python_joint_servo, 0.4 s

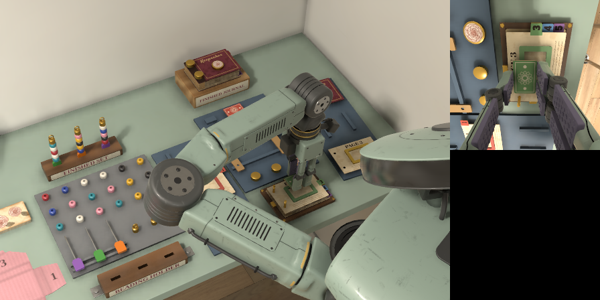R joints -25 105 83 124 74 88 11, 527 -247 62, 1 0 -100, -93 37 -1, 29. Torso joints 618. Base. Camera -27 692 1328, 42 -52 -74, -76 -64 2
arm.servo_j([-0.430, 1.828, 1.441, 2.173, 1.298, 1.535, 0.194])
arm.gripper.move(0.029)
torso.move(0.618)
base.move(0.000, 0.000, 0.000)

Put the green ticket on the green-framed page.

arm.servo_j([-0.428, 1.822, 1.450, 2.212, 1.302, 1.519, 0.155])
arm.gripper.move(0.025)
